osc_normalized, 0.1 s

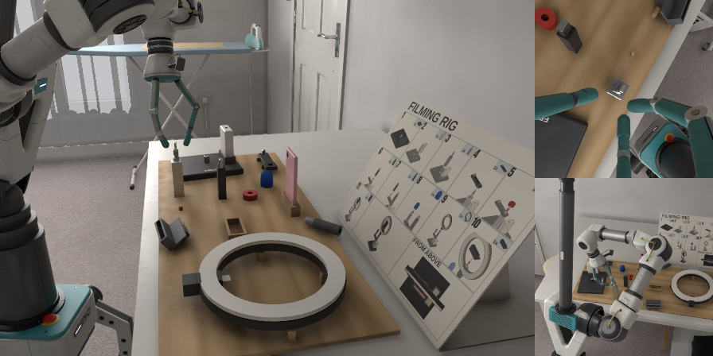R 438 5 138, 8 -30 -95, -97 -26 0, 28, tips 0 -40 200, 10 5 200, -9 5 200. Base. Camera 707 -1001 476, -3 92 -39, 100 4 0

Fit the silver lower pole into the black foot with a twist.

[0.005, -0.023, -0.064, 0.000, 0.000, 0.000, 0.68, 0.000, 0.000, 0.000, 0.000, 0.000, 0.000, 0.000, 0.000, 0.000, 0.000, 0.000, 0.000]
